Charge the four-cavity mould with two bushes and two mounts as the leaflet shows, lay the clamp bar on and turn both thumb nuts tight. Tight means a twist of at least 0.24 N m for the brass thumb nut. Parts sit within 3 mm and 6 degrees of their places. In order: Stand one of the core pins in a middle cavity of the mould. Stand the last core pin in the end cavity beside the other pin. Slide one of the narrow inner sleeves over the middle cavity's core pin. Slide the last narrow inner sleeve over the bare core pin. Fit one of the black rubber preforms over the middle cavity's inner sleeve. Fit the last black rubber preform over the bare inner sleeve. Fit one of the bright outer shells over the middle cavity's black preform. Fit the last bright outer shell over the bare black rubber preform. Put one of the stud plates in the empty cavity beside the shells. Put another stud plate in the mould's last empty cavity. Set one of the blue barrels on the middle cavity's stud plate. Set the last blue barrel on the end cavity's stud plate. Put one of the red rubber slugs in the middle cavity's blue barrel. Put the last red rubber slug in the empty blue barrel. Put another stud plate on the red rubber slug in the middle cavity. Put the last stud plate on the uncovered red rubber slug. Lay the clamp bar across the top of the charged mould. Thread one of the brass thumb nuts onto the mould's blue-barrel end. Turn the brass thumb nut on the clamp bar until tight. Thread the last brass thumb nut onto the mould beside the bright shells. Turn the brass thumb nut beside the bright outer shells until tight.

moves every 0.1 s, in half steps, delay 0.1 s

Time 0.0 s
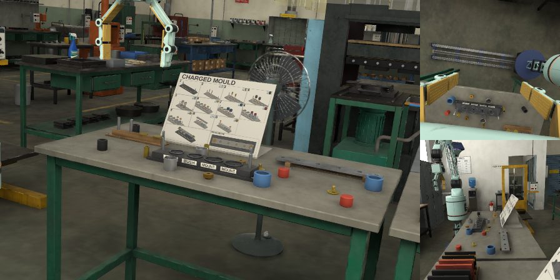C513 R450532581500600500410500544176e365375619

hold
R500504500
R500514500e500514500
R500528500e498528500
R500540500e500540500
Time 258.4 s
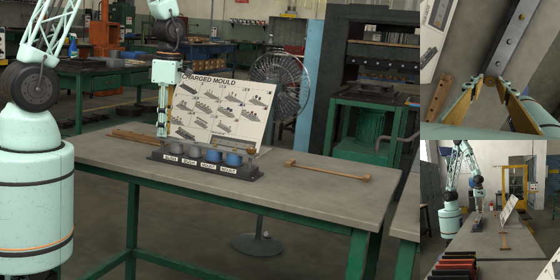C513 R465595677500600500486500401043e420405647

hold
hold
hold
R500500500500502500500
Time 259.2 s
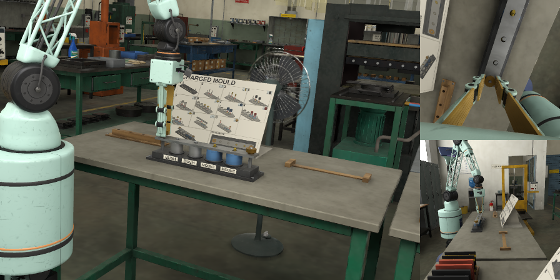C513 R465595677500600500466500406032e420405647

R500500500500582500500
R500500500500582500500
R502500500500582500500
R502500500500582500500
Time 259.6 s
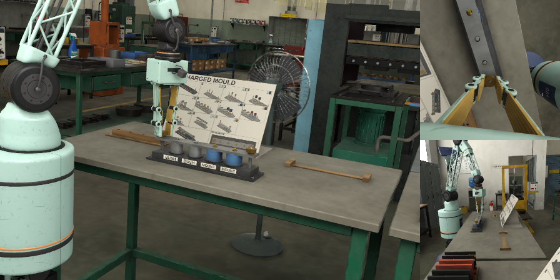C513 R465595676500600500418500442032e420405647

R502500500500580500500
R502500502500580500500
R502500502500582500500
R502500502500582500500
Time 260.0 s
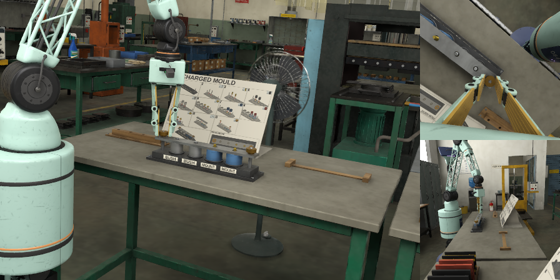C513 R464595676500600500400500499032e420405647

R502500500500582500500
R502500500500582500500
R502500500500580500500
R502500500500580500500
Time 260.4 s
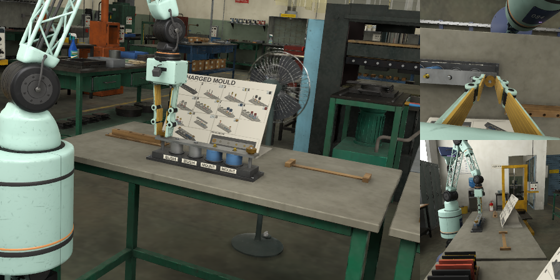C513 R464595676500600500418500557032e420405647

R502500500500582500500
R502500500500582500500
R502500500500582500500
R502500500500582500500
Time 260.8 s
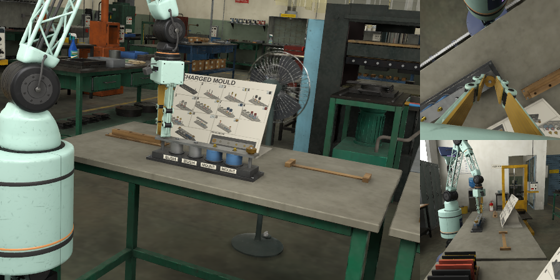C513 R464595676500600500465500594032e420405647

R502500500500582500500
R502500500500580500500
R502500500500580500500
R502500500500582500500
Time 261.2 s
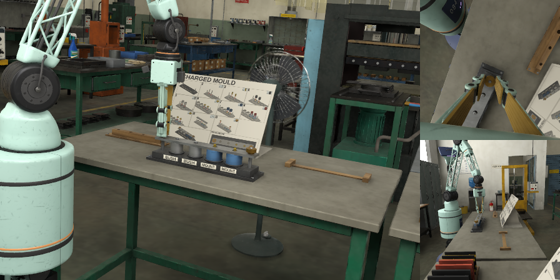C513 R464595677500600500525500597032e420405647

R502500500500582500500
R502500500500582500500
R502500500500582500500
R502500500500582500500
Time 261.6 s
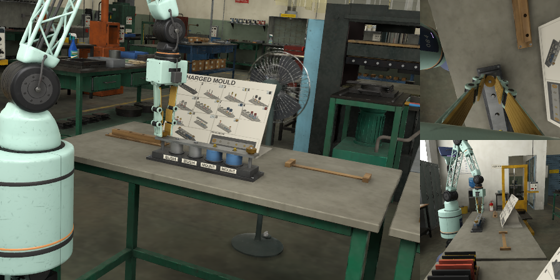C513 R464595677500600500576500565032e420405647

R502500500500580500500
R502500500500582500500
R502500500500582500500
R502500500500582500500
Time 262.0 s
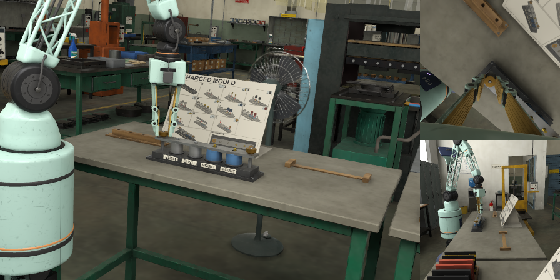C513 R464595677500600500600500509032e420405647

R502500500500580500500
R502500500500582500500
R502500500500578500500
R502500500500550500500
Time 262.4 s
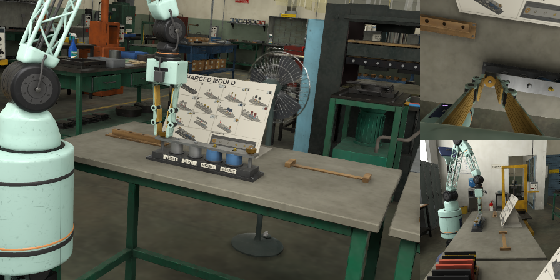C513 R465595677500600500587500450032e420405647

R502500500500518500500
hold
R502500500500500500500
hold
R502500500500500500514
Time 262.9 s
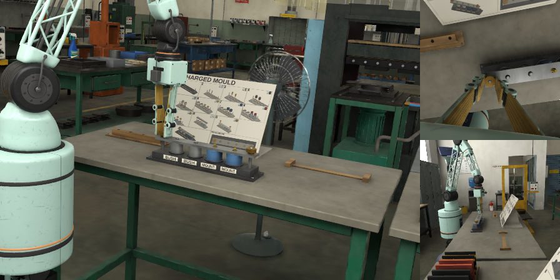C513 R465595677500600500573500432032e420405647

R502500500500498500510
hold
hold
R498500500500496500500
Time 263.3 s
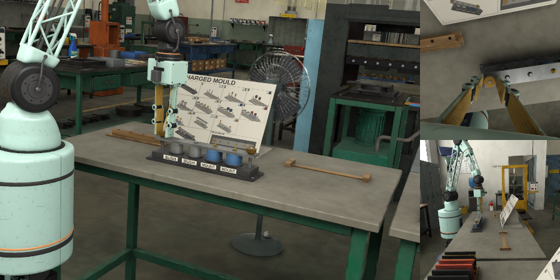C513 R465595677500600500574500432042e421405647

R498500500500470500500
R500500500500438500500
R500500500500420500500
R500500500500416500500
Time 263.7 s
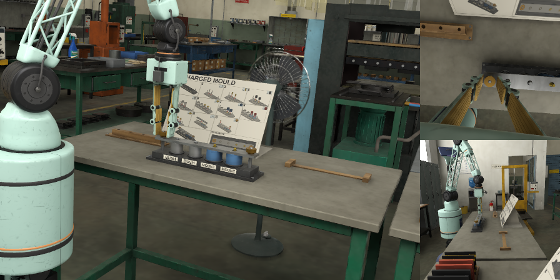C513 R465595677500600500590500457042e420405647

R500500500500418500500
R500500500500418500500
R500500500500418500500
R500500500500418500500
